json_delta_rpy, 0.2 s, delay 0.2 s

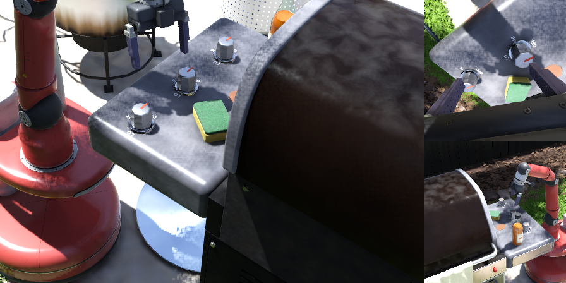R 440 54 969, 22 -11 -97, 33 94 -4, 110. Camera 1065 -716 1734, -36 59 -72, 81 58 7

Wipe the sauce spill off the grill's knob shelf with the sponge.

{"arm": {"position": {"x": 41.1, "y": -0.3, "z": -7.7}, "rotation": {"roll": -0.9, "pitch": -3.9, "yaw": -5.2}}}
